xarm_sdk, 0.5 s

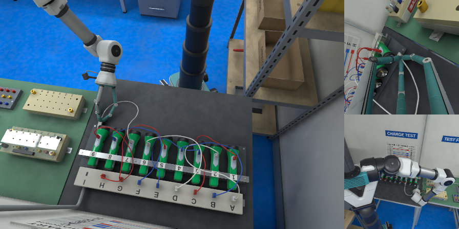R 239 -576 820, 69 -49 -53, -44 30 -85, 0, tips 0 -7 198, 6 3 200, -6 2 199. Base. Camera 668 -429 1594, -39 17 -91, 40 92 0
arm.set_servo_cartesian([239.2, -576.3, 820.5, -121.9, -0.2, -125.0])
arm.set_gripper_position(2)
arm.move_thumb(0.0, -6.8, 198.0)
arm.move_index(6.1, 3.2, 199.8)
arm.move_middle(-5.8, 2.2, 199.0)
base.move(0.0, 0.0, 0.0)

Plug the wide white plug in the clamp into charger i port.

arm.set_servo_cartesian([226.8, -567.9, 837.5, -121.9, -0.2, -124.9])
arm.set_gripper_position(0)
arm.move_thumb(0.0, -1.3, 196.5)
arm.move_index(-4.9, -2.8, 195.8)
arm.move_middle(3.2, -1.8, 196.0)
base.move(0.0, 0.1, 0.0)
